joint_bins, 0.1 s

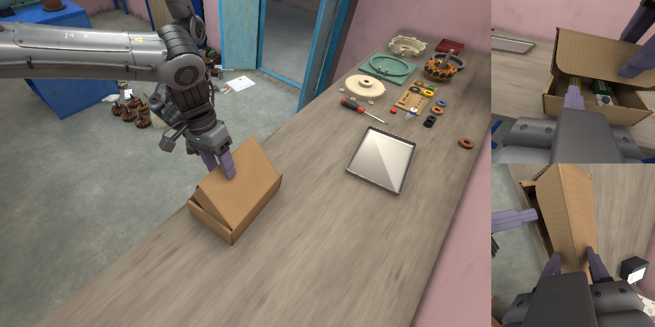R joints 73 14 -97 81 -67 -32 62, 539 -26 936, 34 1 -94, 94 2 34, 51. L joints 10 13 -74 77 65 -18 27, 488 56 869, 97 2 -23, 2 -100 0, 0. Torso joints 535. Base. Camera 814 -288 1409, -39 51 -77, 78 62 2

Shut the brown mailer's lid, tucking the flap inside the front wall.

126 128 127 127 131 127 126 136 128 128 128 128 128 128 128 0 128 128 128 128
